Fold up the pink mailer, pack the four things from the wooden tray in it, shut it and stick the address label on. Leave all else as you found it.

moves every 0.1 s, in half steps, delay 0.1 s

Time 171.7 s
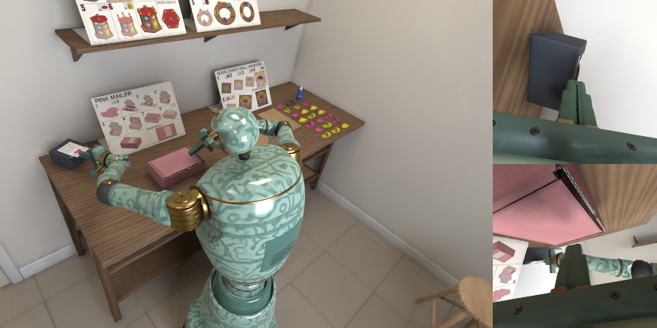C540 R461725525431560461549500413000e569700562 L339737519407517533484401505000e407704434

L510466490
L515450486
L515446483
L517436480
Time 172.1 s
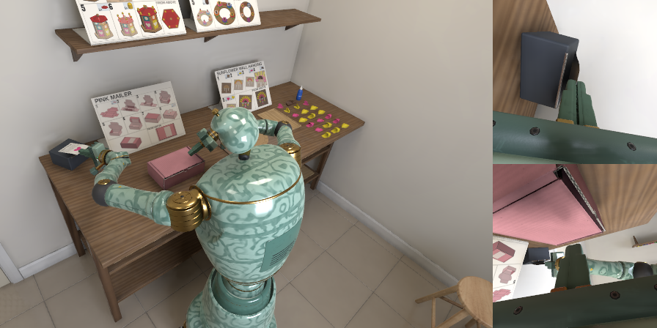C540 R461725525431560461549500413000e569700562 L341731517407517533484401506000e405701430

L521432478
L515454486
L505482496
L500498500
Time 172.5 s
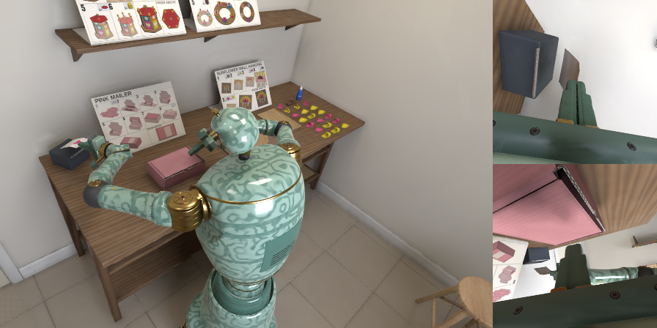C540 R461725525431560461549500413000e569700562 L345719513407517533484401506000e402696423

hold
R502498501 L508498499
R499496514 L549492508500506500500
R496494529 L595488520502512501500e500500497
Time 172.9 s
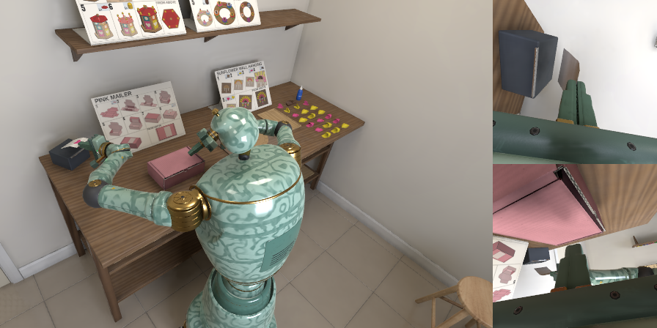C540 R461725525431560461549500413000e569700562 L345719513407517533484401506000e402697423

R496494536 L620484526500514503500
R496494539 L628482529500516503500
R496492539500502500500 L628484529500516500500
R496492539 L629484527500516500500
